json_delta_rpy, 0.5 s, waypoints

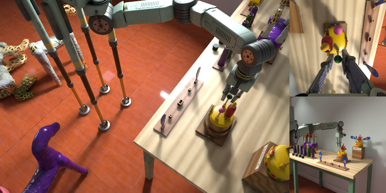R 856 36 187, -1 0 -100, -100 0 1, 24. Base. Camera 854 -517 882, -34 43 -84, 81 59 -2

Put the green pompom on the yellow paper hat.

{"arm": {"position": {"x": -1.7, "y": -0.4, "z": 31.8}, "rotation": {"roll": 0.1, "pitch": -0.7, "yaw": 0.5}}}
